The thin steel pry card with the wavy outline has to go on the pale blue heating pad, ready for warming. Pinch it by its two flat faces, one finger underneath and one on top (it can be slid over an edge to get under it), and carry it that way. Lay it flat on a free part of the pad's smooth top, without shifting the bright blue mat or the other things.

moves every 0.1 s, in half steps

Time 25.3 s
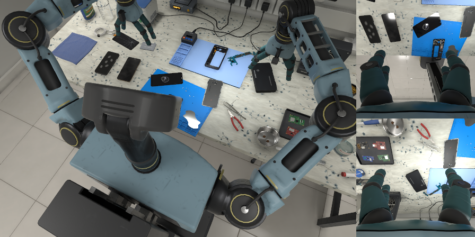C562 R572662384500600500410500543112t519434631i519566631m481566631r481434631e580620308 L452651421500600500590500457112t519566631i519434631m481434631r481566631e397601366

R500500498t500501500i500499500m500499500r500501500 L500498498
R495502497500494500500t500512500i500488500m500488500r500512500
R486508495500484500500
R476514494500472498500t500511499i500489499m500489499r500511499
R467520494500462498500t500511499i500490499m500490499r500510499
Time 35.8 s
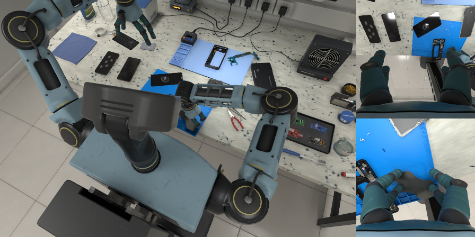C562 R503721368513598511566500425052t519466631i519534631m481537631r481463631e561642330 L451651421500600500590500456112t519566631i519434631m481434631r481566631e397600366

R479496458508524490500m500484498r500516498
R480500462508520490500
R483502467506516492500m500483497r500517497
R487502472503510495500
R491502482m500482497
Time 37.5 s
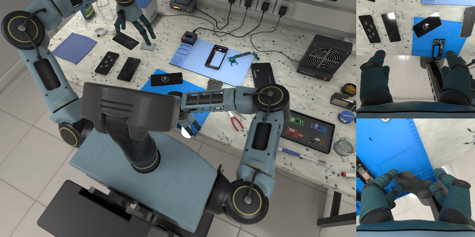C562 R499721361520597513556500417067t519458631i519542631m481537631r481463631e557641333 L451651421500600500590500456112t519566631i519434631m481434631r481566631e397600366

Rm500494499r500506499
Rm500495499r500505499
R501490498m500496500r500504499
R501478496m500497500r500503500
R500470494501496506500m500498500r500502500
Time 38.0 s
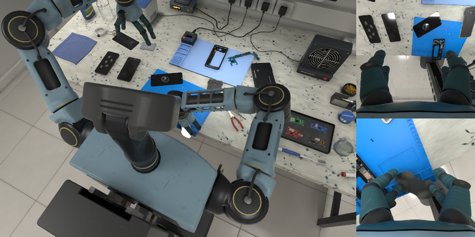C562 R499719361520597514557500418067t519458631i519542631m481537631r481463631e557641332 L451651421500600500590500456112t519566631i519434631m481434631r481566631e397600366

R501468489503490512500m500499500r500501500
R501476481505480519500r500500499
R504482476508474525500m500501500r500499500
R503490472510468531500m500502500r500498500
R505494470510466532500m500504500r500496501
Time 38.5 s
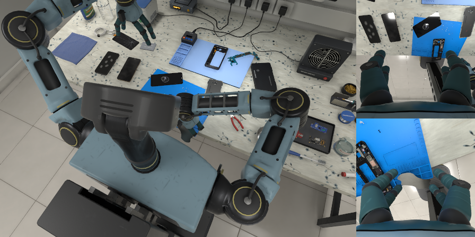C562 R499715357503598520568513428067t519458631i519542631m481538631r481462631e567639327 L451651421500600500590500456112t519566631i519434631m481434631r481566631e397600366

R504496468510464532500m500504500
R504498468509464535500r500497500
R502498468509464535500m500502500r500498500
R503498470509464535500
R503498470511466534500
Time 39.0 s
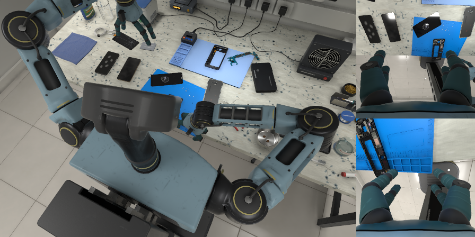C562 R499715352474594523578534448067t519458631i519542631m481541631r481458631e581643315 L451651421500600500590500456112t519566631i519434631m481434631r481566631e397600366

R505498472510466532500
R505498478508474525500
R503498487
R500500492502494508500
R499500496
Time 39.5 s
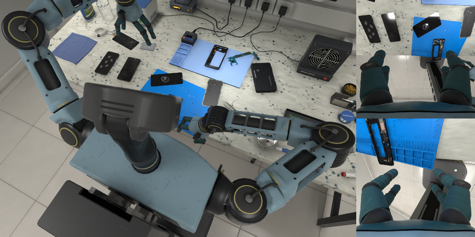C562 R500714348458588522579547460067t519458631i519542631m481541631r481458631e589646304 L452651420500600500590500456112t519566631i519434631m481434631r481566631e397600366

hold
hold
hold
hold
R507506488504500507500t500502500i500498500m500497500r500502500
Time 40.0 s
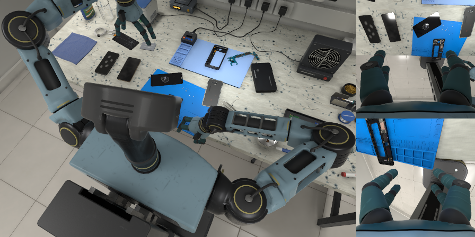C562 R500714348458588522579547460067t519458631i519542631m481541631r481458631e589646304 L452651421500600500590500456112t519566631i519434631m481434631r481566631e397600366

R515514476508500516500t500512500i500489500m500488500r500512500e524514449
R525522461513502528500m500488500
R530528449519504534500t500512500i500488500m500488500r500512500
R536532439522504538500t500504500i500492500r500508500
R539534434522504540500t500509498i500486497m500486497r500514497
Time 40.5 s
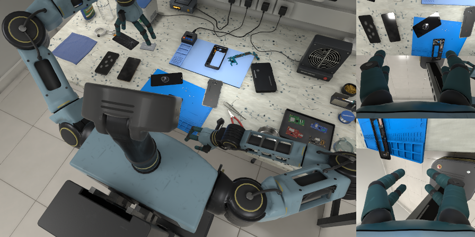C562 R505719340441575531566566465040t519472631i519528632m481527631r481473631e596651286 L452650420500600500590500456112t519566631i519434631m481434631r481566631e397601366

R542532438519502536500t500505500i500495500m500496500r500505500
R546528443517502533500t500511497i500484495m500485496r500515496e505500379
R549526449516504529500t500521492i500469486m500471487r500530487e492508387
R559528448515506525500t500498501i500503501m500503501r500497501e482514379
R568528442516504523500
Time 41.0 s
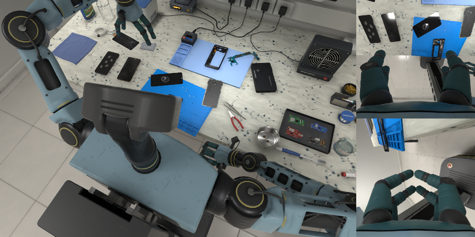C562 R515725329427556539549583472009t519485629i519510627m481511627r481489628e597654260 L452651421500600500590500456112t519566631i519434631m481434631r481566631e397600367

R580526434516504523500
R590524430516504523500
R598520432516506521500
R603516433515506519500
R603510435514506515500
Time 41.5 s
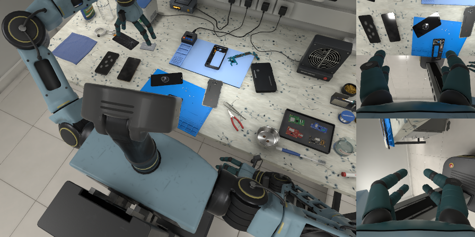C562 R534730315422542546535591478030t519477631i519523631m481523631r481477631e593650242 L452650420500600500590500456112t519566631i519434631m481434631r481566631e397600367

R605504434511506512500
R605500434508508508500
R606496436506508507500
R597496443503506505500
R584496450501504504500
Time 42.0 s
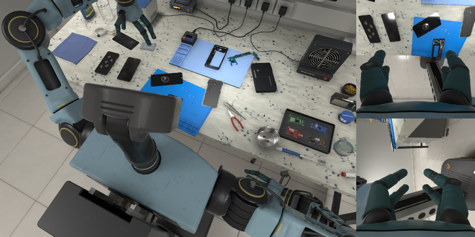C562 R556730303423535553529594480030t519477631i519523631m481523631r481477631e590645236 L452650420500600500590500456112t519566631i519434631m481434631r481566631e397600367

R559496465500504502500
R532496480
hold
hold
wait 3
R496502501
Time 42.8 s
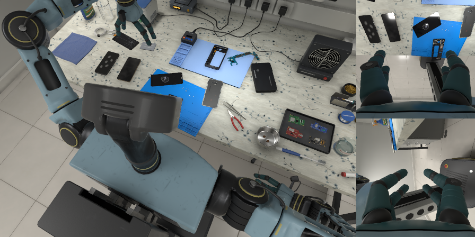C562 R562729300423535554528594480030t519477631i519523631m481523631r481477631e589644235 L452650420500600500590500456112t519566631i519434631m481434631r481566631e397600367

hold
hold
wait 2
L496500499
L492504500500504498500
L482510502500510498500
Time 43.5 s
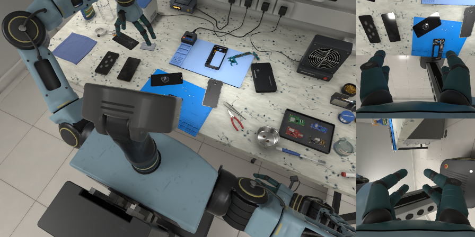C562 R561729300423535554528594480030t519477631i519523631m481523631r481477631e589644235 L452651420500600500590500456112t519566631i519434631m481434631r481566631e397601367

L468518504501516496500e467528506
L454526507500524494500e450544506
L440534509502530491500e435560506
L428544510504538491500e426574502
L418552510507542488500e416588494
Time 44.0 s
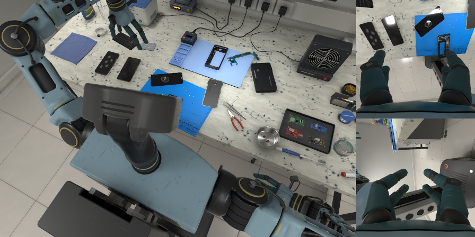C562 R561729300423535554528594480030t519477631i519523631m481523631r481477631e589644235 L443656422504600500581497441112t519566631i519434631m481434631r481566631e387609367

L409560508511546487500e410606486
L403568506515548486500e409620473
L396574504519548487500e411632458
L390580499524546490500
L386582491527544493500
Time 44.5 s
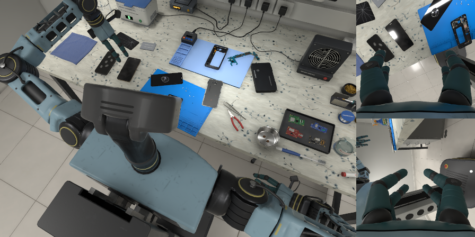C562 R561729300423535554528594480030t519477631i519523631m481523631r481477631e589644235 L423670423515599508557498418112t519566631i519434631m481434631r481566631e369634361

L383586484530540497500e443654413
L378588475532534502500
L373588464533526508500
L370586452530520513500
L373584439527514518500e513632371
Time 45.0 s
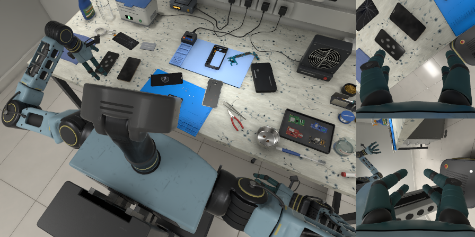C562 R561729300423535554528594480030t519477631i519523631m481523631r481477631e589644235 L399688419518595525536518408112t519566631i519434631m481434631r481566631e361665340

L377582428520508522500e527616371
L384576418515504525500e541602376
L394570413509502529500e547584383
L405564410505500528500e552568394
L418556411501498527500e553554406
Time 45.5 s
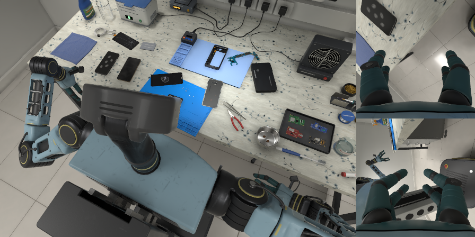C562 R561729300423535554528594480030t519477631i519523631m481523631r481477631e589644235 L376703403504593536527533410112t519566631i519434631m481434631r481566631e369686315

L434546418498496523500e548540422
L447536429495496520500e542528438
L461526444493496514500e532518455
L476516463494498510500e522510472
L487508481e511506485
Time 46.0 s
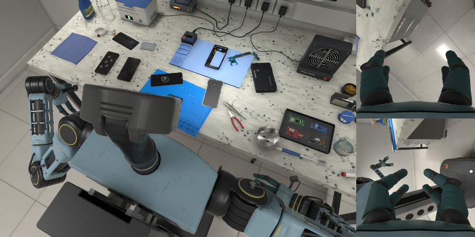C562 R561729300423535554528594480030t519477631i519523631m481523631r481477631e589644235 L365710389492594534525534409112t519566631i519434631m481434631r481566631e377692302

hold
hold
hold
L500500500
R498502500 L500504500
R498508500e500512498 L500508500e500510498
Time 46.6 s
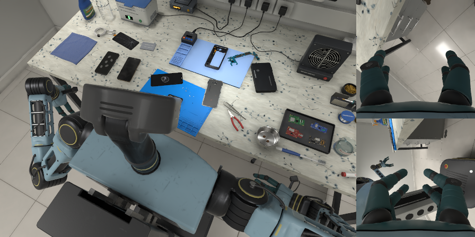C562 R561730300423535554528594480030t519477631i519523631m481523631r481477631e589644235 L365711388491594533525534409112t519566631i519434631m481434631r481566631e378692302

R500516500e500520498 L500516500e500518500
R500526500e499528496 L500524500e500528500
R500532500e500536498 L500532500e500536500
R500542500e500544500 L500542500e500544498
R500550498e500550500 L500550500e500550498
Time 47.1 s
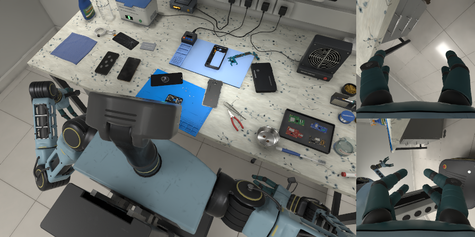C562 R561736300423535554528594480030t519477631i519523631m481523631r481477631e589650235 L365717388491594533525534409112t519566631i519434631m481434631r481566631e378698302

R500558498e501556504 L500558500e501554498
R500564500e504562507 L498564500e505556495
R500560500e503558505 L498562500e503554495
R498558500e503556503 L500558500e503554495
R498554500e500554502 L500554500e501554498
